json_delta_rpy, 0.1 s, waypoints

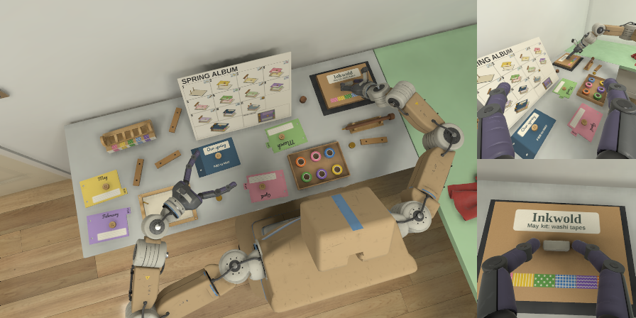R 609 -379 49, 64 1 -77, 1 -100 0, 44, tips 0 -31 146, 0 30 147. L 327 270 338, 52 -82 -24, -83 -55 5, 126, tips 0 75 146, 0 -74 147. Base. Camera 120 257 1264, 23 -7 -97, -26 -97 1

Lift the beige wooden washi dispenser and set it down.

{"right": {"position": {"x": -9.0, "y": 0.2, "z": 41.9}, "grip": 0.41, "thumb": {"thumb_x": 0.0, "thumb_y": -3.6, "thumb_z": 0.0}, "index": {"index_x": 0.0, "index_y": 3.3, "index_z": 0.0}}, "left": {"position": {"x": -0.5, "y": 0.3, "z": 0.0}, "rotation": {"roll": 0.0, "pitch": -0.1, "yaw": 0.0}}, "base": {"forward": 0.7, "left": -0.4, "turn_left": 0.0}}
